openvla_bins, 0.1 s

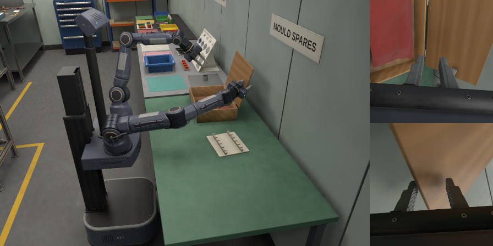R 360 -227 1781, 64 -40 66, -73 -59 35, 47. L 115 -365 1858, 69 59 42, 72 -63 -30, 25. Base. Camera 948, -2 -86 -51

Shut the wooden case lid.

126 128 128 124 130 126 109 128 128 128 128 128 128 58 128 128 128
